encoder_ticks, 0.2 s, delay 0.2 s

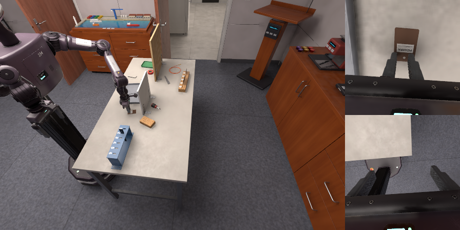R joints 3 130 9 138 -64 34 149, 326 -301 389, 0 0 -100, 0 -100 0, 110. L joints 69 31 -108 78 -57 -12 150, 471 167 22, 0 0 -100, 24 -97 1, 21. Torso joints 859. Base. Camera 988 -718 1006, -11 66 -75, 99 13 -4
2081,3525,2152,3623,1321,2430,3741,110,2835,2397,816,2930,1395,1917,3756,21,859,0,0,2048

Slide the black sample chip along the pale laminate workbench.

2081,3525,2152,3623,1321,2430,3741,110,2834,2394,816,2927,1394,1917,3756,12,859,0,0,2048
